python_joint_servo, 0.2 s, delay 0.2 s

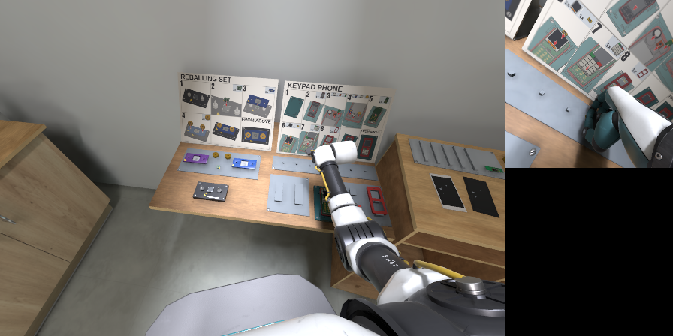R joints 26 18 61 8 -52 14, 569 -420 1, 0 0 -100, 94 -33 0, 0, tips 17 38 106, 20 50 107, 7 44 68, -10 41 61, -21 40 55. Torso joints 448. Base. Camera 66 -20 701, 61 -12 -78, -20 -98 0
arm.servo_j([0.456, 0.312, 1.065, 0.136, -0.908, 0.244])
arm.gripper.move(0.000)
arm.move_thumb(0.017, 0.038, 0.106)
arm.move_index(0.020, 0.050, 0.107)
arm.move_middle(0.007, 0.044, 0.068)
arm.move_ring(-0.010, 0.041, 0.061)
arm.move_little(-0.021, 0.040, 0.055)
torso.move(0.448)
base.move(0.000, 0.000, 0.000)

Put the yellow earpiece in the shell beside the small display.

arm.servo_j([0.457, 0.310, 1.052, 0.134, -0.896, 0.243])
arm.move_thumb(0.018, 0.039, 0.105)
arm.move_index(0.020, 0.049, 0.106)
